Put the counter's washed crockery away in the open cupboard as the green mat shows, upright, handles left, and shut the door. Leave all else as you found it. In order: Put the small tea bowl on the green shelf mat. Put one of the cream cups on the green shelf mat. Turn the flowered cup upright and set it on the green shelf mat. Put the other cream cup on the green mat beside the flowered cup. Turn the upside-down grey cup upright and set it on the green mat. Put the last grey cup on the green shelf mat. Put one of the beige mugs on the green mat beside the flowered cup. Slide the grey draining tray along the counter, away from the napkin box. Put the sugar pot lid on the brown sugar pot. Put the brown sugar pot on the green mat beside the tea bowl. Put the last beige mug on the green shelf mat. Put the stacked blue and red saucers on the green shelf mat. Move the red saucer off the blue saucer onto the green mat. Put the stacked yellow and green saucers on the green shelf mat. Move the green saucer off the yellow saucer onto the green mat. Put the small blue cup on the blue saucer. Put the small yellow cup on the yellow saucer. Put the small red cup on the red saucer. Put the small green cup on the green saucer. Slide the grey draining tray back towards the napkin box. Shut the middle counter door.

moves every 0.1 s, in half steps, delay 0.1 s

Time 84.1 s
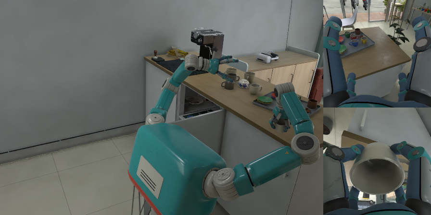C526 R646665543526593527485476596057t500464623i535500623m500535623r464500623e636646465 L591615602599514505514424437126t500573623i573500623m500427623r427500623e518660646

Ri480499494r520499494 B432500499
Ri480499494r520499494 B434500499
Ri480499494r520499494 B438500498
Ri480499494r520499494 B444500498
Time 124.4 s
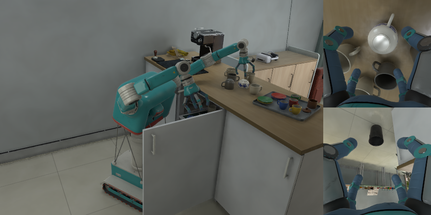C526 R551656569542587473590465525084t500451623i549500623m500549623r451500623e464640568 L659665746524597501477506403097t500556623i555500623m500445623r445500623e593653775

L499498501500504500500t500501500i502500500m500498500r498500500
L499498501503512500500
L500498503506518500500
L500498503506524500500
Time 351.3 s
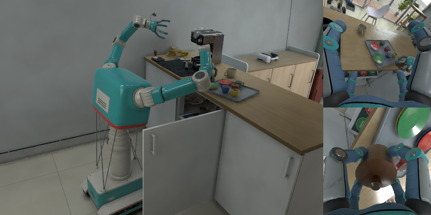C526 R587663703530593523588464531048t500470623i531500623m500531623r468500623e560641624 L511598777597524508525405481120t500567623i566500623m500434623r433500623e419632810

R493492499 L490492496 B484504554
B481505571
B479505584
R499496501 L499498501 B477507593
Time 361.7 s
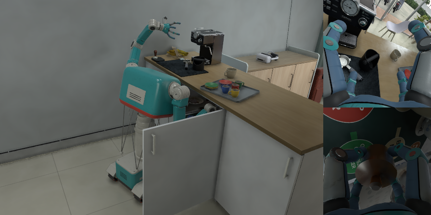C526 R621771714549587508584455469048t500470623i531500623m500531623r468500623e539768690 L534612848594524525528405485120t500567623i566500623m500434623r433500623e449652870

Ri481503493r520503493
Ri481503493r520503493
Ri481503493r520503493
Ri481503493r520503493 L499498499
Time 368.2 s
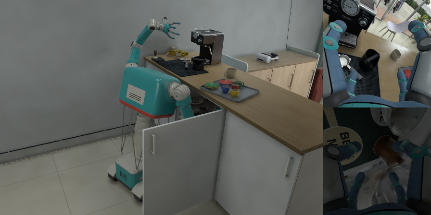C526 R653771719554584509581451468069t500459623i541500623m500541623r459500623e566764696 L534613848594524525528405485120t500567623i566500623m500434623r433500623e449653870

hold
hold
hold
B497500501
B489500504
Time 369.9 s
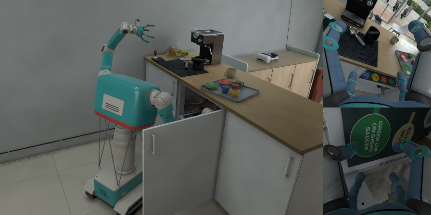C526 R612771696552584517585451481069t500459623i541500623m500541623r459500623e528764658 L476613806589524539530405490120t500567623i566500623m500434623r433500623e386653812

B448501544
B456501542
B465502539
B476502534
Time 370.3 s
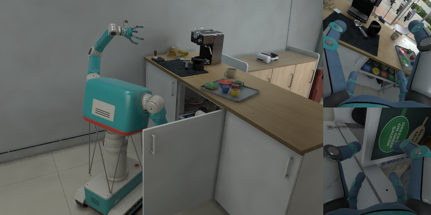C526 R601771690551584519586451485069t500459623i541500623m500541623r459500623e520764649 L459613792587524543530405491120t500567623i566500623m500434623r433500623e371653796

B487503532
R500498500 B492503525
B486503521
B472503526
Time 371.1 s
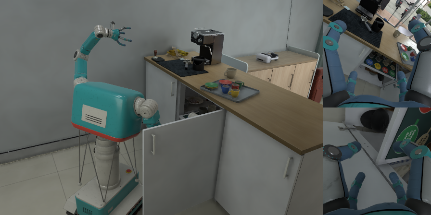C526 R586771683549584524587451493069t500459623i541500623m500541623r459500623e510764636 L436613773583524550531405494120t500567623i566500623m500434623r433500623e349653770

B467502543
B484502536
hold
R501500501
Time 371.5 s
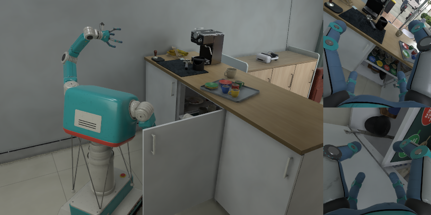C526 R577771683547584528587451499069t500459623i541500623m500541623r459500623e504764631 L421612761579524557532405496120t500567623i566500623m500434623r433500623e334653752

R501500493 L504496496
hold
hold
R500498500
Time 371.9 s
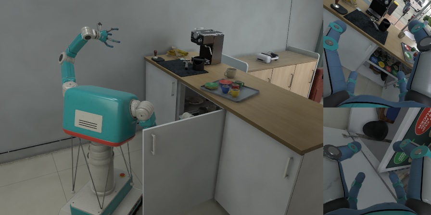C526 R576771687547584528587451501069t500459623i541500623m500541623r459500623e504764633 L418613762578524558532405497120t500567623i566500623m500434623r433500623e331653751

hold
hold
hold
B500500500
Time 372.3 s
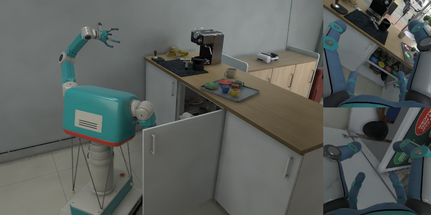C526 R576771687546584528587451501069t500459623i541500623m500541623r459500623e504764633 L418613762578524558532405497120t500567623i566500623m500434623r433500623e331653751

R497494509500498500500
R492490528503492500500
R485486553504484501500
R477478573506478503500e516490529
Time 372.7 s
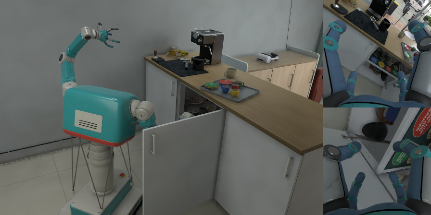C526 R575770690546584530587451503069t500459623i541500623m500541623r459500623e504764634 L418613762578524558532405497120t500567623i566500623m500434623r433500623e331653750

R468468594507472504500e523484539
R457460611509466503500e525480549
R446450625510458501500e528474558
R434440631510454501500e529466565
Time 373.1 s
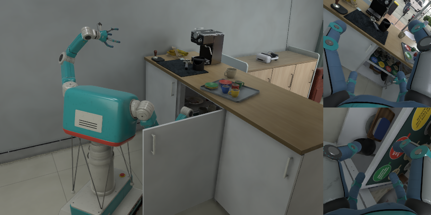C526 R569765710537583542586452518069t500459623i541500623m500541623r459500623e509761642 L418613762578524558532405497120t500567623i566500623m500434623r433500623e331653750

R420430634508450500500e531458572
R409424632506446497500e531450574
R400416626503442494500e532440579
R394412615501442493500e531432580
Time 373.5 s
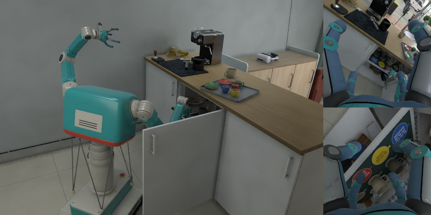C526 R552751739518580557574450546069t500459623i541500623m500541623r459500623e516752657 L418613762578524558532405497120t500567623i566500623m500434623r433500623e331653750

R393410602498444490500e527424579
R394408587497444486500e524414576
R398408571495446485500e521406570
R408414555491450483500e517400563
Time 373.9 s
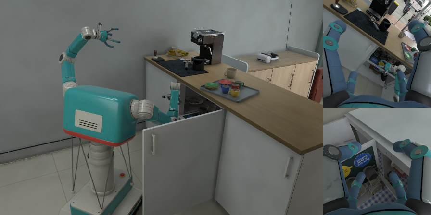C526 R529732762500580560544446572069t500459623i541500623m500541623r459500623e522735675 L418613762578524558532405497120t500567623i566500623m500434623r433500623e331653750

R419416544490456482500e514392558
R431416531488462480500e511390549
R445418519488466480500e508388541
R462420511488472480500e503390531
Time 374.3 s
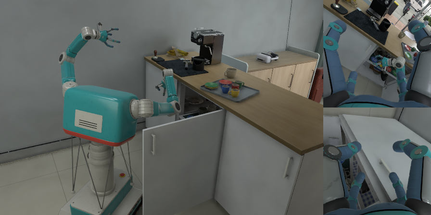C526 R510714772492585552510449585069t500459623i541500623m500541623r459500623e525712687 L418613762578524558532405497120t500567623i566500623m500434623r433500623e331653750

R476418505488478480500e499392521
R487420499488484480500e497392514
R496418493490488485500e497396506
R504418490491492486500e494404497
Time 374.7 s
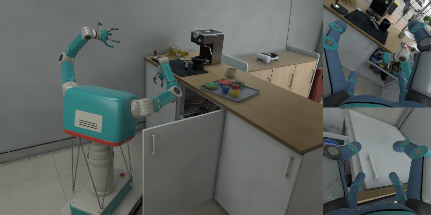C526 R505698774498590542488458590069t500459623i541500623m500541623r459500623e525688693 L418613762578524558532405497120t500567623i566500623m500434623r433500623e331653750

R510420487493496487500e491408494
R512422484494498492500e493418487
R515428481497500494500e493432487 Le496500499
R515432481497500494500e491442486
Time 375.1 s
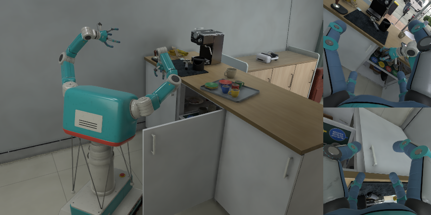C526 R506681771504593537481464591069t500459623i541500623m500541623r459500623e523668692 L418613762578524558532405497120t500567623i566500623m500434623r433500623e331652750

R514442483499502496500e494446483
R512446484500502497500e494456486
R510456484e496466487
R505468489500502500500e497474489
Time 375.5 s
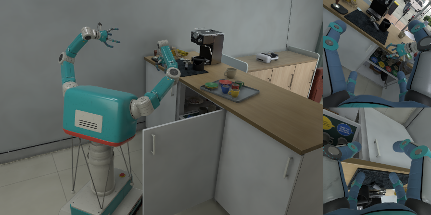C526 R510669768507593536480466592069t500459623i541500623m500541623r459500623e522657688 L418613762578524558532405497120t500567623i566500623m500434623r433500623e331652750

R506480491
hold
hold
R499496499
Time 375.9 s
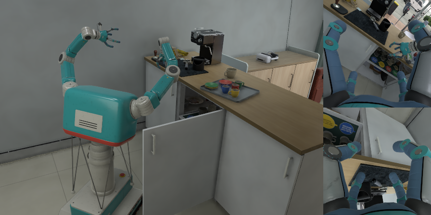C526 R511664766507593536481466592069t500459623i541500623m500541623r459500623e521653687 L418613762578524558532405497120t500567623i566500623m500434623r433500623e331652750

B502500499
B508500495
B516500490
B524500482
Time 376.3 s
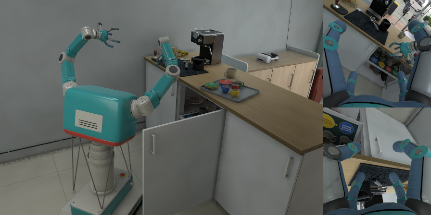C526 R512664768508593536481466592069t500459623i541500623m500541623r459500623e523653690 L419612764578524558532405497120t500567623i566500623m500434623r433500623e332652754

B532499474
R501496496 L501496496 B540498468
B547496467
R503502503 B552495467
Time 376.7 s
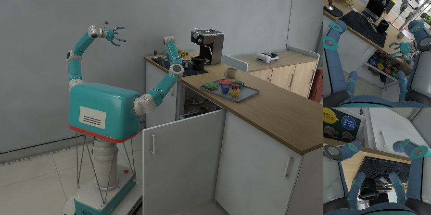C526 R524664773510593536486466593069t500459623i541500623m500541623r459500623e530653694 L431612774581524554531405495120t500567623i566500623m500434623r433500623e343652768

B558494469
B563493472
B568492474
B569491476
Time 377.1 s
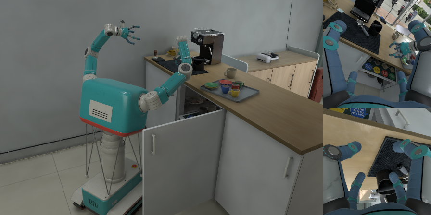C526 R550664780514593534499466594069t500459623i541500623m500541623r459500623e546653700 L459612793587524543530405491120t500567623i566500623m500434623r433500623e371652798

B571491479
B572490480
B571489480
B569489481
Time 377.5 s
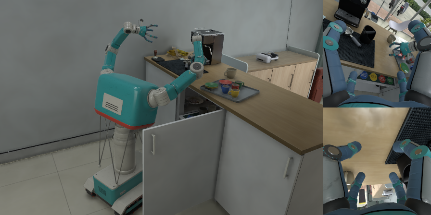C526 R582664787519593532511466593069t500459623i541500623m500541623r459500623e567653709 L493612813592524531529405487120t500567623i566500623m500434623r433500623e406652830

R496494499 B567488483
B563488486
B559487488
B554487490
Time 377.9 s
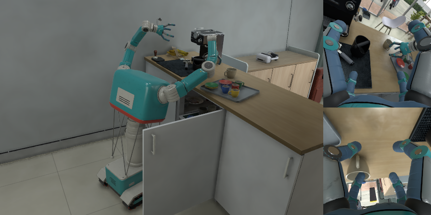C526 R612664793522593529522466591069t500459623i541500623m500541623r459500623e587653717 L527613829595524519527405484120t500567623i566500623m500434623r433500623e442652855

B547486494
L494496497 B541485498
R497496497 B534485502
B526484506
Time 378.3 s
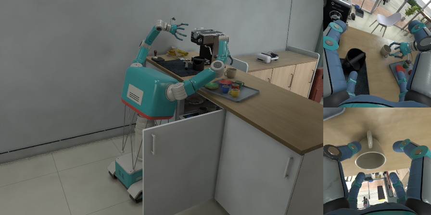C526 R634664794525593527531466589069t500459623i541500623m500541623r459500623e603653721 L553613837596524511526405481120t500567623i566500623m500434623r433500623e471652872

B518484511
B510483516
hold
R494496500
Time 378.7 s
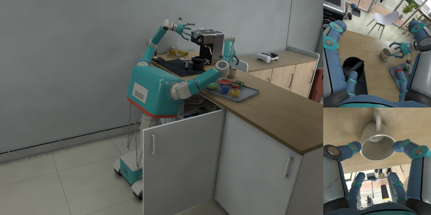C526 R644664795525593526533466588069t500459623i541500623m500541623r459500623e610653723 L563613841597524508526405481120t500567623i566500623m500434623r433500623e482652878

hold
hold
hold
hold
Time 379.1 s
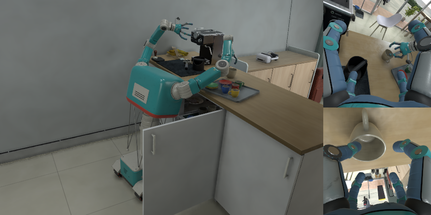C526 R642664800524593527530466589069t500459623i541500623m500541623r459500623e611653727 L560613843596524511526405481120t500567623i566500623m500434623r433500623e478652877

hold
hold
hold
hold
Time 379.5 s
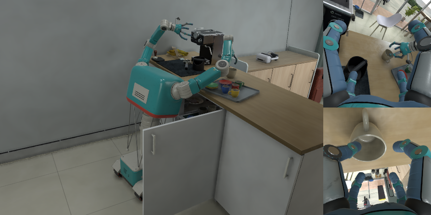C526 R642664800525593527530466589069t500459623i541500623m500541623r459500623e611653726 L560613843596524511526405481120t500567623i566500623m500434623r433500623e479652877

R501500499t500494500i506500500m500506500r494500500 B500500500
R503504500499500501500t500486500i515500500m500514500r486500500
R507508498t500485500i516500500m500516500r484500500
R504506499499500501500t500489500
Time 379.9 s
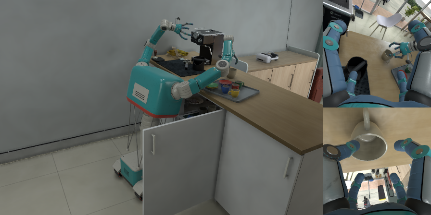C526 R643665800524593527531467589079t500453623i546500623m500546623r454500623e611653726 L561613843596524511526405481120t500567623i566500623m500434623r433500623e479652877

R507506498
R508510500499500501500
R507508498499500501500
R507508498497502503500
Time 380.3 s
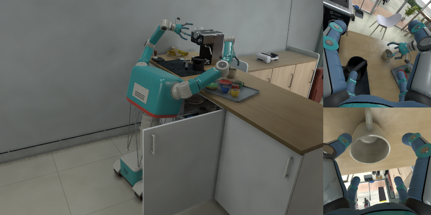C526 R644667799523594526531468589101t500443623i557500623m500558623r443500623e611654727 L560613843596524511526405481120t500567623i566500623m500434623r433500623e479652877

R508508500
R508510500499500501500
R507510498499500501500
R506514497496500501500
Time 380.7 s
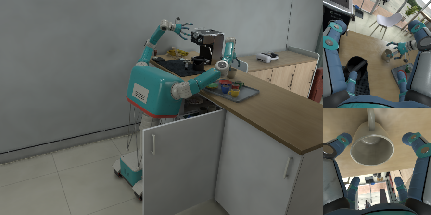C526 R646670799522595524532470590102t500443623i558500623m500558623r442500623e611655728 L560613843596524511526405481120t500567623i566500623m500434623r433500623e479652877

R504520499494500503500
R503524500496500504500
R500528500496500504500
R500532500494500506500
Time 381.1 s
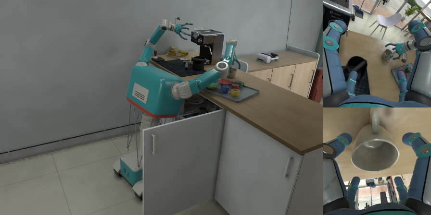C526 R648675799520596521533473591102t500443623i558500623m500558623r442500623e611657729 L560613843596524511526405481120t500567623i566500623m500434623r433500623e479652877

R500534500493500504500
R499530499493500504500
R499524499496500504500
R499518499497500503500
